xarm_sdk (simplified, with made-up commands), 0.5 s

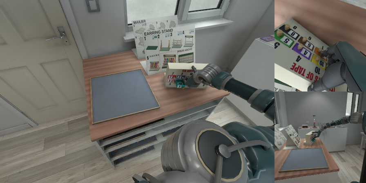R 216 -712 942, 59 -78 -21, -12 17 -98, 54, tips 14 1 126, 16 97 126, 6 43 74, -10 40 66, -21 39 59. Base. Head -50 48. Camera 100 -66 1422, 43 -51 -74, -77 -64 0
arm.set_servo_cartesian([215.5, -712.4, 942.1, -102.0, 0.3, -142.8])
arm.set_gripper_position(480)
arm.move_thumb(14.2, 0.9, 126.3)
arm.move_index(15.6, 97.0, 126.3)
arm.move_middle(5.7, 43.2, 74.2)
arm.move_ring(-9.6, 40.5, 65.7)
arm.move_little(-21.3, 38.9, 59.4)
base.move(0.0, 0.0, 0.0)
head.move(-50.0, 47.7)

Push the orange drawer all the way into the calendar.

arm.set_servo_cartesian([215.1, -712.1, 945.3, -102.6, 0.2, -142.8])
arm.set_gripper_position(552)
arm.move_thumb(15.0, -6.6, 124.5)
arm.move_index(15.7, 102.5, 124.4)
arm.move_middle(5.7, 43.2, 73.6)
arm.move_little(-21.5, 39.0, 59.9)
